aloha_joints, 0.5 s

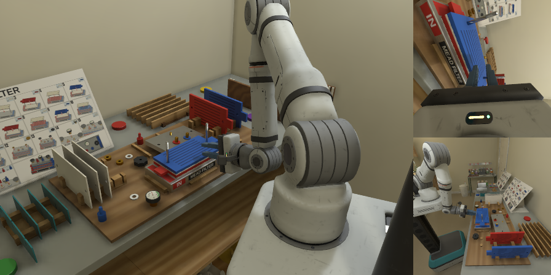R joints 60 60 142 -36 -91 -94, 393 -307 106, 89 -35 -28, 20 -26 95, 17. Torso joints 589. Base. Camera 55 580 703, 31 -81 -50, -93 -36 1
[1.040, 1.046, 2.473, -0.631, -1.589, -1.633, 0.16, 0.589, 0.000, 0.000, 0.000]

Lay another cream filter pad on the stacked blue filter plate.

[0.913, 0.736, 2.523, -0.527, -1.120, -1.208, 0.16, 0.589, 0.000, 0.000, 0.000]
